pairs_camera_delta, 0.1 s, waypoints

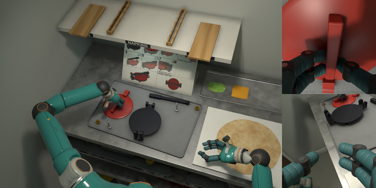R 266 235 1300, -73 -1 68, 59 -50 63, 28, tips 0 -23 145, 12 22 147, -12 22 147. L -126 51 1689, 24 34 91, -87 -34 36, 8, tips 0 16 145, 12 -9 146, -12 -9 146. Base. Camera 1374, -7 -62 -78

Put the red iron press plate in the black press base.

R: position x=-1 y=+0 z=-1 rotation rx=-0.1 ry=+0.0 rz=+0.2 grip=+1 thumb thumb_x=+0 thumb_y=+0 thumb_z=+0 index index_x=+0 index_y=+1 index_z=+0 middle middle_x=+0 middle_y=+1 middle_z=+0 | L: position x=-2 y=-16 z=-19 rotation rx=+0.4 ry=+0.2 rz=+0.3 grip=-8 thumb thumb_x=+0 thumb_y=-22 thumb_z=-10 index index_x=+0 index_y=+17 index_z=-8 middle middle_x=+0 middle_y=+18 middle_z=-8 | base forward=+0 left=+0 turn_left=+0.0
